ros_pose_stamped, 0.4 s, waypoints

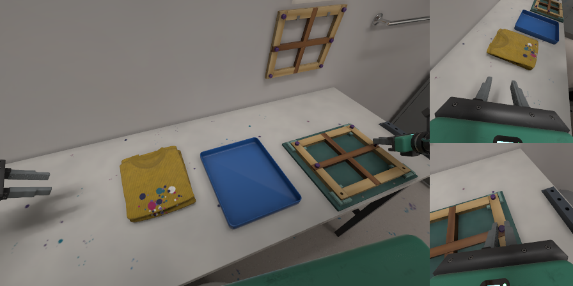R 486 -728 56, 74 -1 -67, -1 -100 0, 14. L 487 346 143, 27 -68 -68, -93 -37 1, 43. Base. Camera 131 -19 571, 67 -15 -72, -22 -97 0
right_pose: {position: {x: 0.4856, y: -0.7277, z: 0.0556}, orientation: {x: 0.914, y: -0.002, z: 0.405, w: 0.003}}
right_gripper: {position: 0.0145}
left_pose: {position: {x: 0.4875, y: 0.3456, z: 0.1427}, orientation: {x: 0.759, y: -0.512, z: 0.330, w: 0.228}}
left_gripper: {position: 0.0428}
base: {forward: 0.0000, left: 0.0000, turn_left: 0.000}

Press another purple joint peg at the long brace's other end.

right_pose: {position: {x: 0.4847, y: -0.7271, z: 0.0372}, orientation: {x: 0.914, y: -0.001, z: 0.405, w: 0.003}}
right_gripper: {position: 0.0000}
left_pose: {position: {x: 0.4872, y: 0.3463, z: 0.1426}, orientation: {x: 0.759, y: -0.512, z: 0.330, w: 0.228}}
base: {forward: -0.0001, left: 0.0000, turn_left: 0.000}
